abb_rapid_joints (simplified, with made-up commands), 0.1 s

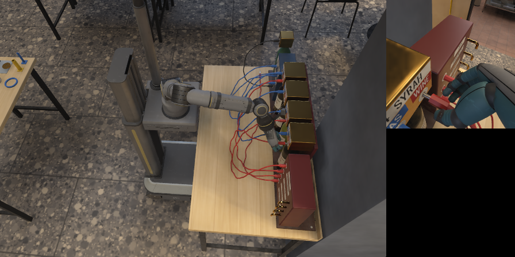R joints 74 44 70 90 106 -54 -61, 561 -248 310, 51 22 -83, 2 -97 -24, 22, tips 12 22 105, 18 57 105, 4 56 105. Torso joints 577. Base. Camera 296 -903 1476, -9 52 -85, 100 8 -5
MoveAbsJ [73.5,44.1,69.9,90.4,106.0,-53.8,-61.2], v10, fine, tool0;
g_MoveTo 22.4;
Set_thumb [12.1,21.5,104.7];
Set_index [18.2,56.6,105.4];
Set_middle [3.8,56.4,105.0];
Set_torso [576.5];
Set_base [0.0,0.0,0.0];

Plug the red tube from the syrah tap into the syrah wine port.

MoveAbsJ [81.3,38.4,70.2,103.3,96.0,-39.4,-40.2], v600, fine, tool0;
g_MoveTo 22.1;
Set_thumb [11.7,21.8,104.7];
Set_middle [3.8,56.1,105.0];
Set_base [-0.1,0.0,0.0];
